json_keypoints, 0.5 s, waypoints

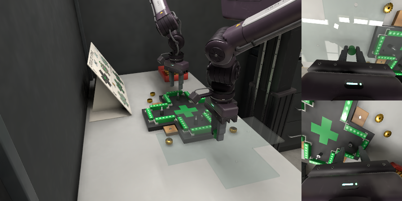R 293 -188 99, 0 0 -100, 31 -95 0, 44. L 362 198 97, 0 1 -100, -19 -98 -1, 25. Base. Camera 747 624 511, -32 -82 -46, -92 39 -6
{"right": {"points": [293.3, -187.4, 219.5, 282.8, -157.3, 99.5, 302.8, -217.9, 99.5]}, "left": {"points": [361.8, 197.5, 217.4, 358.0, 176.3, 97.2, 366.4, 220.6, 97.6]}, "base": [0.0, 0.0, 0.000]}

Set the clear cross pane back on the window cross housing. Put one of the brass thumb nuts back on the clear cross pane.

{"right": {"points": [388.3, -258.7, 212.6, 365.4, -236.1, 92.7, 410.9, -280.8, 92.5]}, "left": {"points": [338.1, 79.3, 218.9, 336.6, 69.5, 98.9, 340.5, 89.6, 98.9]}, "base": [0.0, -0.1, 0.000]}
